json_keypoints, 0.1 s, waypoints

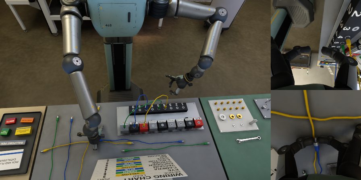R 644 -168 1, -5 1 -100, -99 9 5, 6, tips 0 -13 127, 23 96 135, 0 11 129, -23 95 136. L 357 339 108, -7 -53 -85, 100 -9 -3, 24, tips 0 22 129, 23 -102 130, 0 -20 130, -23 -103 129. Base. Camera 979 -16 1049, -55 10 -83, 10 99 5
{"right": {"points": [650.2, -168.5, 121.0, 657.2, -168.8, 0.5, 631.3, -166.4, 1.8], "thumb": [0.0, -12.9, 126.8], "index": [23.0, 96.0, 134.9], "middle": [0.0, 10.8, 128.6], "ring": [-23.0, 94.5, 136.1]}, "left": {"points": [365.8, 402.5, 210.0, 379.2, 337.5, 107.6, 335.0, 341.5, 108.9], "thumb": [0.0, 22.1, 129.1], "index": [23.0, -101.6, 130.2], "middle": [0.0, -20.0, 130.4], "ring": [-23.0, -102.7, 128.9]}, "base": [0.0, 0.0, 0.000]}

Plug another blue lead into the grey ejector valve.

{"right": {"points": [650.1, -169.6, 151.5, 654.1, -168.5, 31.2, 634.2, -166.6, 32.2], "thumb": [0.0, 1.5, 118.2], "index": [23.0, 87.9, 140.7], "middle": [0.0, -12.7, 111.6], "ring": [-23.0, 85.9, 141.4]}, "left": {"points": [366.6, 402.5, 210.0, 379.0, 337.2, 107.7, 335.1, 341.7, 109.0], "thumb": [0.0, 23.4, 128.3], "index": [23.0, -101.6, 130.1], "middle": [0.0, -19.8, 130.7], "ring": [-23.0, -102.7, 129.2]}, "base": [-0.4, 0.3, 0.000]}
